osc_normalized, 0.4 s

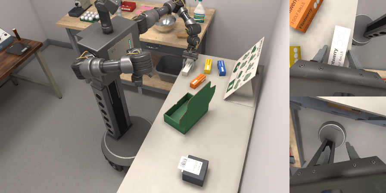R 247 -8 142, 0 0 -100, 62 -79 0, 50. L 337 454 34, 6 -42 -91, -99 -15 0, 63. Base. Camera 1085 -848 1292, -48 50 -72, 79 61 -11

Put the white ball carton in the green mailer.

[0.000, 0.000, 0.000, 0.000, 0.000, 0.000, 0.08, 0.001, 0.002, -0.003, 0.000, 0.000, 0.000, 0.40, 0.000, 0.000, 0.000]
